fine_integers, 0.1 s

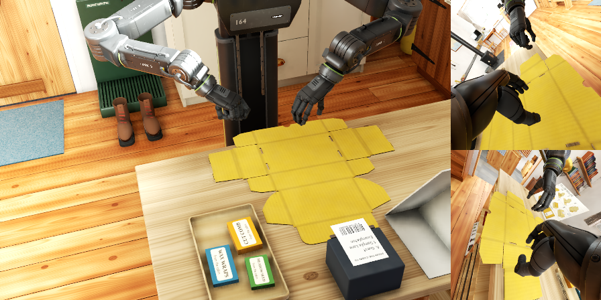R 465 -162 95, 6 12 -99, 48 87 13, 15, tips 14 20 91, 15 58 92, 5 36 63, -8 34 56, -18 33 50. L 521 29 112, 0 0 -100, -20 98 0, 53, tips 13 -7 105, 18 -72 105, 3 -72 105, -10 -73 102, -23 -74 92. Base. Camera 1597 -351 896, -78 11 -62, 19 98 -7
46454,-16210,9474,7695,30068,2034,1528,1396,1953,9051,1452,5833,9169,490,3649,6267,-816,3376,5573,-1790,3282,5031,52073,2883,11242,3200,-31228,4,5271,1269,-665,10464,1757,-7173,10533,347,-7219,10527,-1039,-7264,10220,-2340,-7446,9179,0,0,0

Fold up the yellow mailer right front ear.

46435,-16073,5308,7694,30069,2034,1536,1393,1938,9053,1398,5800,9145,489,3654,6309,-824,3361,5612,-1703,3282,5002,52112,2746,6982,3196,-31224,1,5298,1281,-610,10478,1757,-7209,10461,343,-7199,10525,-1042,-7244,10220,-2339,-7441,9181,-1,-2,0
